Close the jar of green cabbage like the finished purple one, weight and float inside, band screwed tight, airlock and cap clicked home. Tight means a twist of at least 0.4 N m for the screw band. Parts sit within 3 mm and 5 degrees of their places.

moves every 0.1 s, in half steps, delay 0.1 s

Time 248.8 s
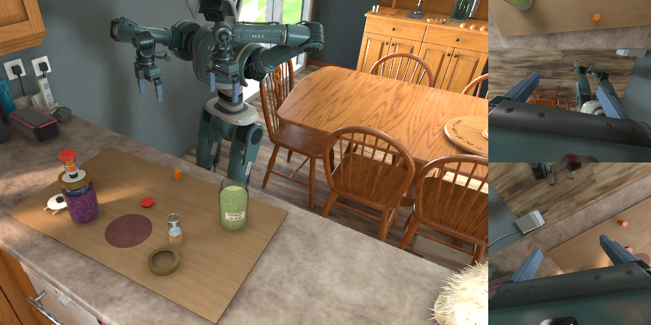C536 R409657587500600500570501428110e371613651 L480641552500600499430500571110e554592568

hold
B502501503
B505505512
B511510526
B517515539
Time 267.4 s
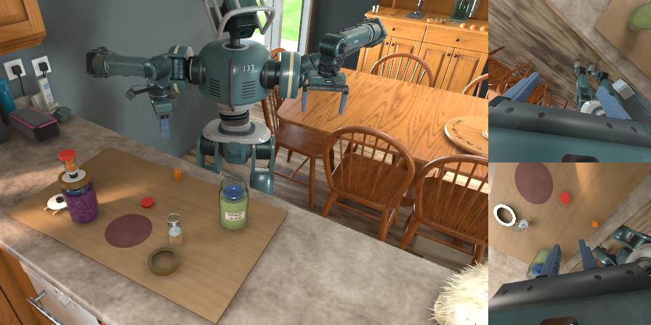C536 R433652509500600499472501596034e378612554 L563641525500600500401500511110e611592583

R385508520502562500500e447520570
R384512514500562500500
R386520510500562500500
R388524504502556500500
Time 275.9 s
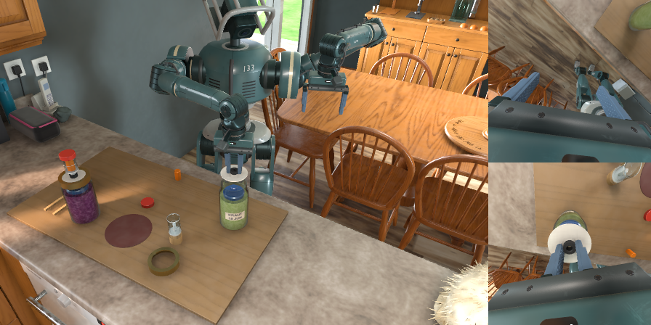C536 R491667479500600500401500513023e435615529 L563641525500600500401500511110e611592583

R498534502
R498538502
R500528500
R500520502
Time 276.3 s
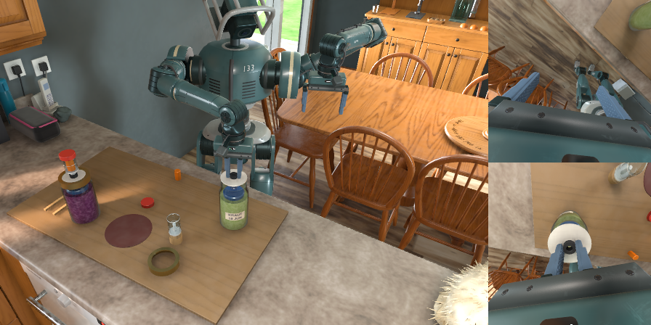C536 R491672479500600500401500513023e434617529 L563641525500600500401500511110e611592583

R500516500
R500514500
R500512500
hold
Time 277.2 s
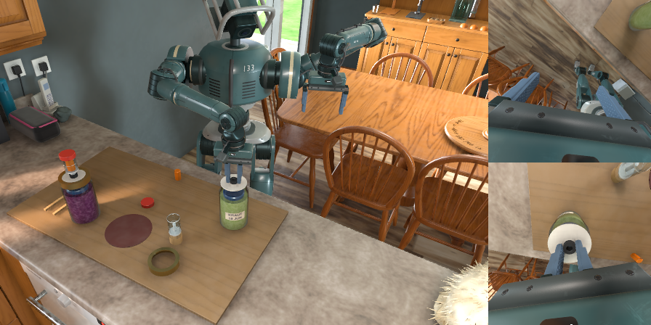C536 R491676479500600500401500513024e434619528 L563641525500600499401500511110e611592583

R500500500500500500540
R500496500500498500540
R500480500500492500540
R500462500500482500540
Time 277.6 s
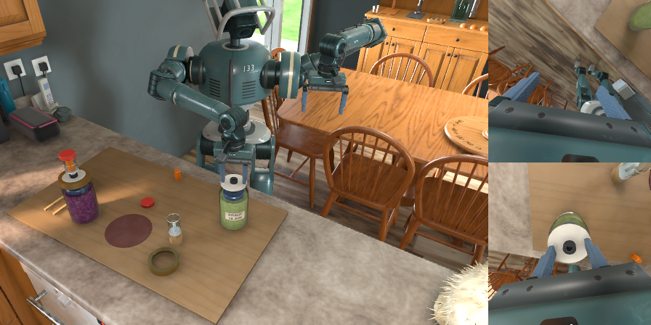C536 R491676479500600500401500512060e434619528 L563641525500600500401500511110e611592583

R500466500500460500540
R500480500500438500537
R500490500500426500500
R500490500500424500500
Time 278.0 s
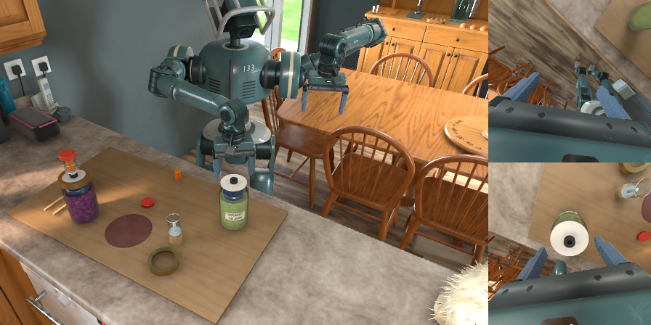C536 R491670479500600500402500479096e434617529 L563641525500600500401500511110e611592583

R500490500500424500500
R500490500500424500500
R500490500500422500500
R500490500500422500500e502492502
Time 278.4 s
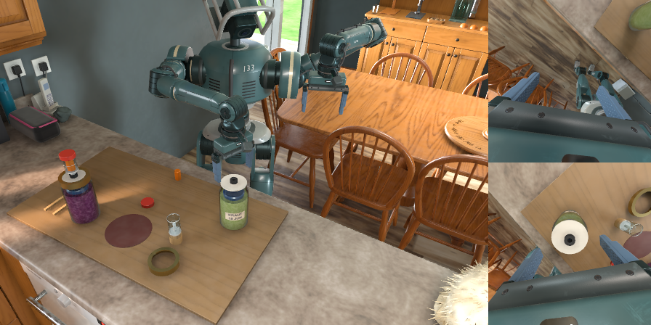C536 R491668479500600500427500431110e434617529 L563641525500600500401500511110e611592583

R500490500500424500500e502494502
R500490500498428500500
R500490500500440500500
R500490498500456500500
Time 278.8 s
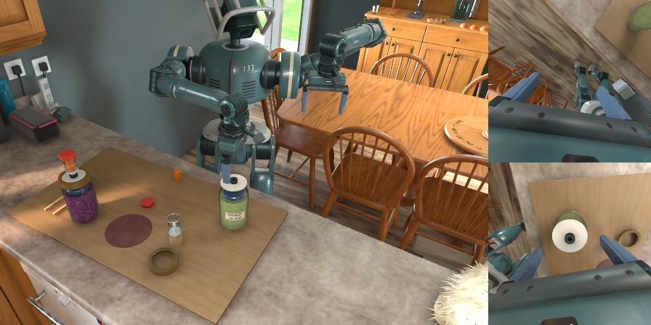C536 R491666479500600500476500403110e435616529 L563641525500600500401500511110e611592583

R500494500500476500500
R500498500
hold
hold
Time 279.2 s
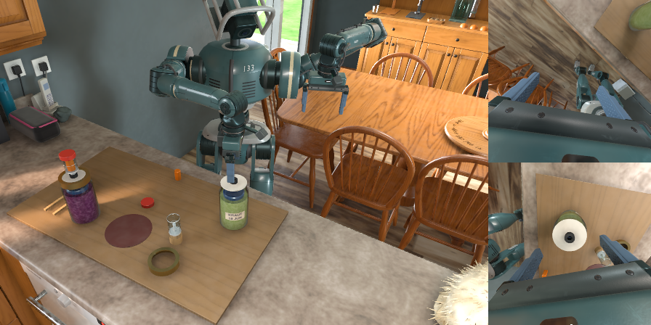C536 R491665479500600500487500401110e435616529 L563641525500600500401500511110e611592583

hold
B500502495
B499505487
R500500500 B499509477
B498513468
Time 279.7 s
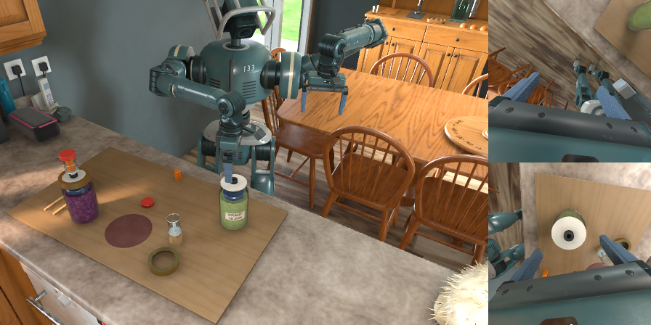C536 R489665479500600500484500401110e434616530 L562641523500600500401501513110e611592581

B498518458
B498521449
B498524442
B498526435
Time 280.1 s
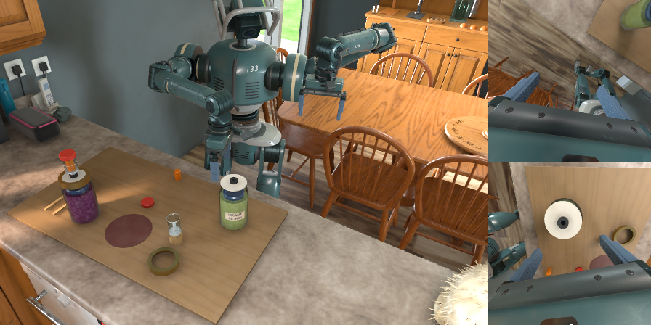C536 R480665480500600500472500404110e432616536 L558641515500600499403500526110e614592568

B497529430
B497531425
B497533420
B498534416
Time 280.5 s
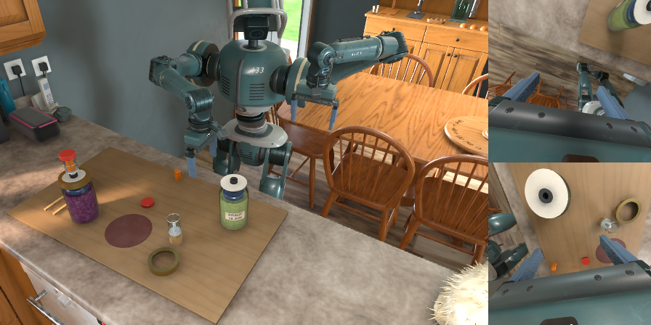C536 R466665485500600500453500412110e431616549 L550641502500600499411501545110e615592544

B498535415
B498535415
B498535415
B498534417
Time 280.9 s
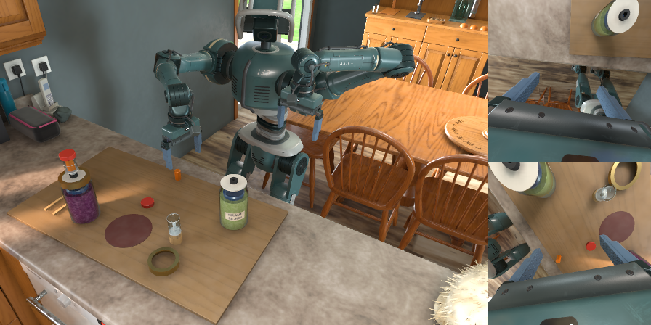C536 R449665495500600500430500428110e433616568 L534641488500600499427501568110e607592507

B497532420
B497531423
B497529428
B498527434
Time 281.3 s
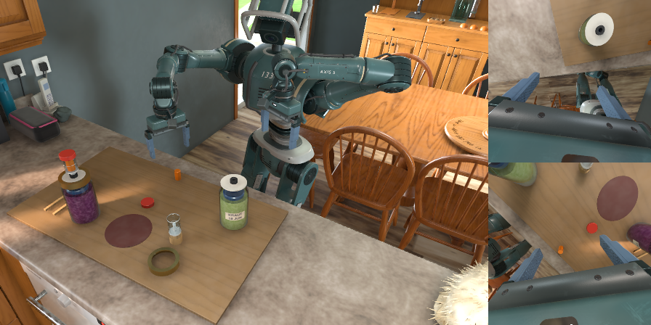C536 R437665506500600500416500445110e438616581 L519641481500600499443501582110e594592483

B498524441
B498521448
B498518457
B498514465
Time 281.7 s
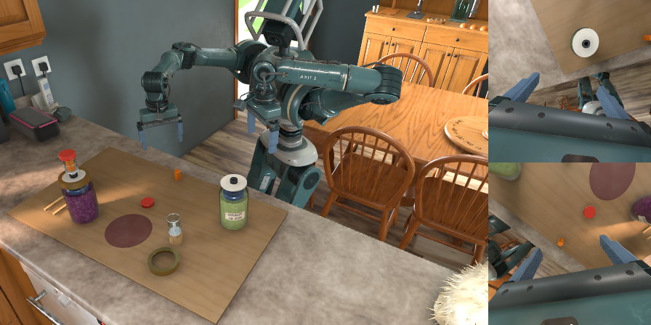C536 R431665514500600500409500458110e442616587 L509641478500600499456501590110e585592471

B499510475
B499506484
hold
hold
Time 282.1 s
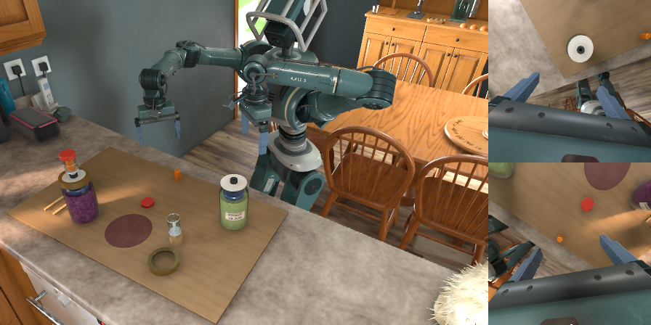C536 R429665518500600500407500464110e445616591 L504641477500600499462500592110e578592464

hold
hold
hold
Le497508493
Le495518485
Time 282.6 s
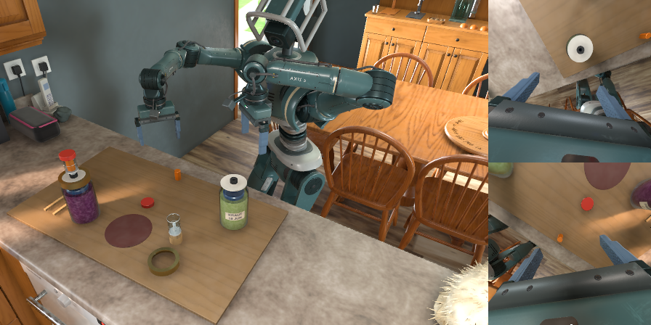C536 R429665518500600500407500464110e446616591 L504641477500600499461500592110e578592464

Le492526478
R509508495498500500500 L503508492
R530524489492500497500 L515524474500498500500
R546534484485500495500 L527534460500494500500
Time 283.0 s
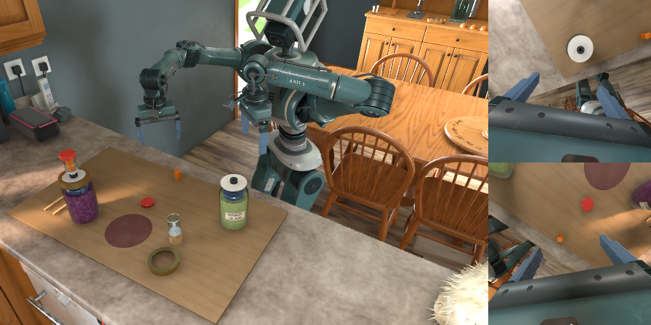C536 R430665518500600500407500464110e445616592 L504641477500600499461500592110e577597460

R548534480477500492500 L533532461500492500500
R544530481473498489500 L536524468500490500500
R539528485472498489500 L535518474500490500500e522580481
R542528483468500488500 L533520473500490500500e517582485
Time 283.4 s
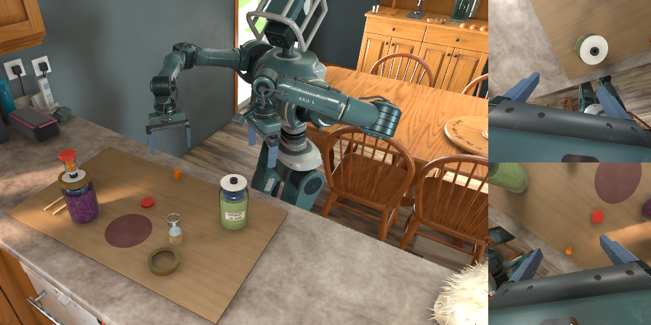C536 R439672515506599486407500463110e441621598 L511647469500600500456500590110e583611456

R555536475454500482500 L524528468500484500500e523550498
R570548470441498475500 L513538462498478498500e525512508
R581552470434496472500 L485550459498468498500e499518496
R585550468430496471500 L451560457500462500500e445576468
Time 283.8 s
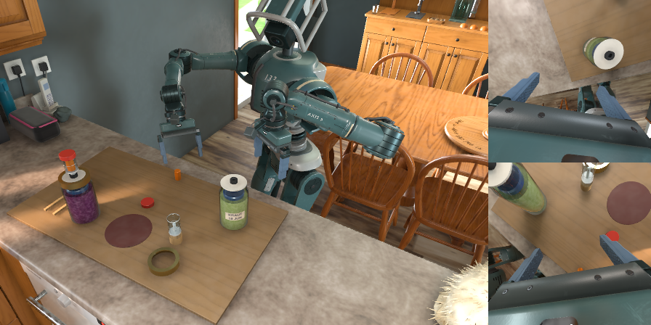C536 R453681509520585451407500462110e435637613 L516654461500600500444500583110e587623454

R583546468432498472500 L430562459500460500500e406628457
R576542471435498474500 L425558464500460500500e398622470
R572536474441498477500 L426550473500462500500e415578485
R572538474445498478500 L425546477498462500500e430544492
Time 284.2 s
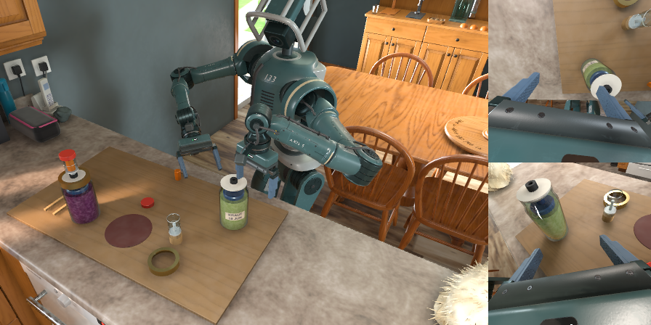C536 R467689504533554422408500461110e436656621 L504666454500600500425500567110e572642448

R566536469453500479500 L423546476498462500500e436524495
R553534467468500486500 L417552473500460500500e438516497
R538524468483500493500 L414554471500458502500e437508499
R522512479 L408556470500456502500e428510504
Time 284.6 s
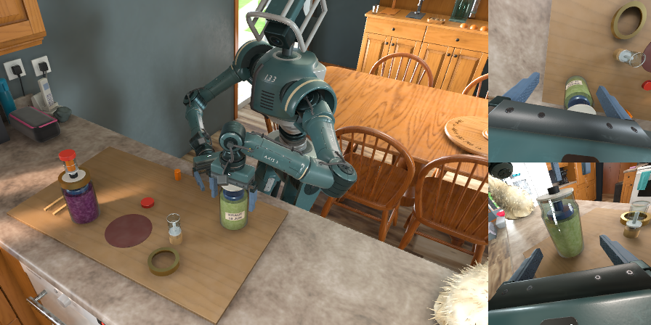C536 R481697497539519410408500460110e451685620 L486678448501600500408501540110e554649447

R510506492 L406556469500454502500e423518509
L406556471500454502500
L408556471500456502500
L408556471500458502500
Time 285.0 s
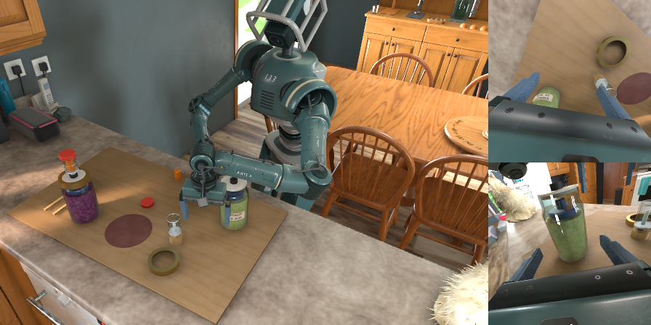C536 R484698495540518410408500460110e452686619 L468689442501600500400501509110e537653450

L408556471500460502500
L406554471500466502500
L410554472500474502500
L425546477500486502500
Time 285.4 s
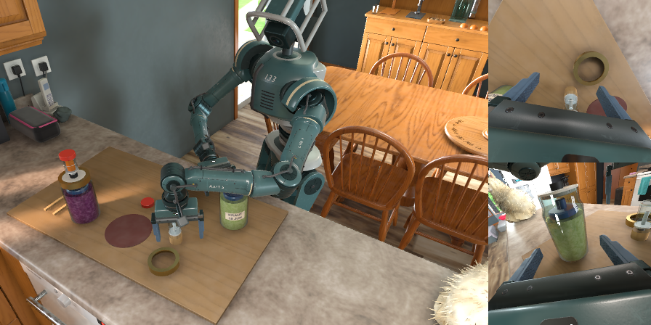C536 R484698495540518410408500460110e452686619 L451700437501600500401501485110e522656455

L444534482500494502500
L470518489
L489506496
hold
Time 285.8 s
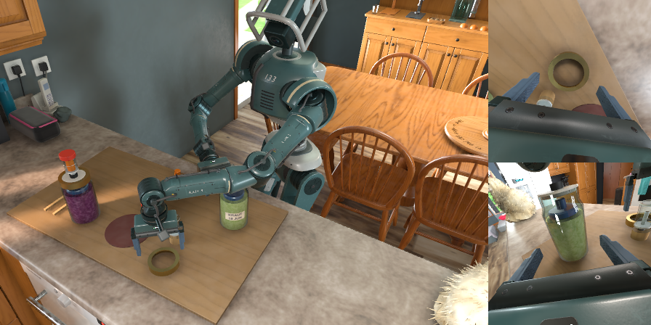C536 R483698495540518410408500460110e452686619 L439707433501600500402501478110e507654464

hold
hold
Le501490494
Le506480491
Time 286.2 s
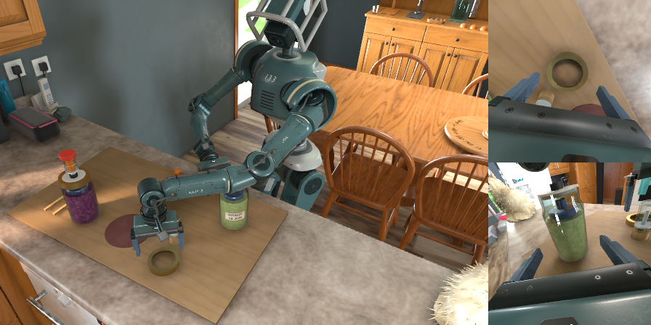C536 R484698495540518410408500460110e452686619 L439707433500600500402500478110e508653464

Le506474489
L500500502e504474491
Le503476492
Le501476494
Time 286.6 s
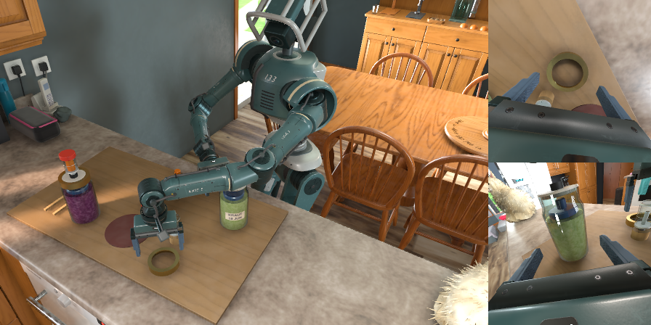C536 R484698495540518410408500460110e452686619 L439707433500600500402500478110e509648462

L500500500e497476495
Le501474496
L502500500e497474495
Le496476497
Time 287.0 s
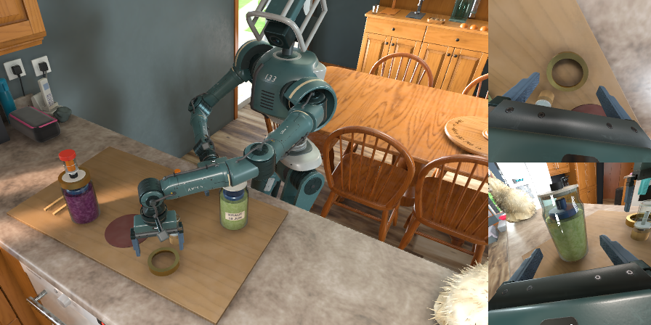C536 R484698495540518410408500460110e452686619 L439707433500600500402500478110e509643461

Le494476501
Le494476501
Re496502499 L500502500
hold
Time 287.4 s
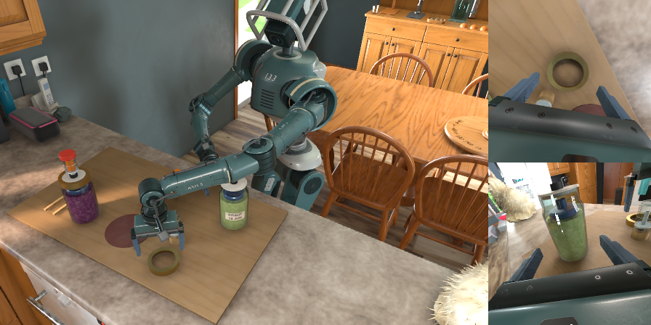C536 R484698495540518410409500460110e453686619 L440708433500600500402500479110e508640461

hold
hold
hold
R510504475 L507524497
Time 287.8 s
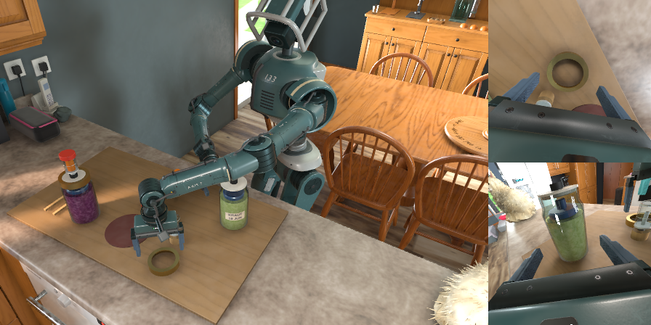C536 R484698495540518410409500460110e452686619 L439707433500600500402500479110e508639461

R521508451 L509546494
R528510434 L509554494
R528512434 L503542496e493516507
R524510445 L500532500e486510508
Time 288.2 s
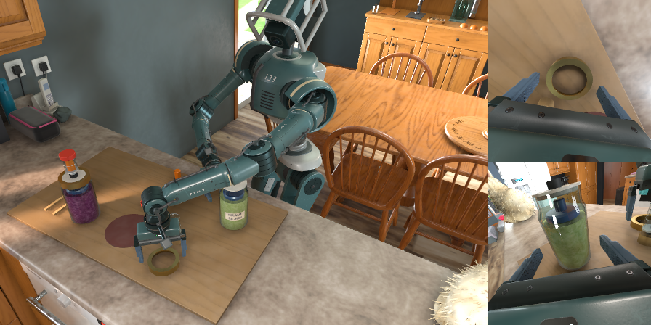C536 R487699487540518410409500460110e455687611 L441714432500600500402500478110e508643461

R520510457 L498522500e488508508
R514508466 L500514502e493508503
R511506473
R505502485
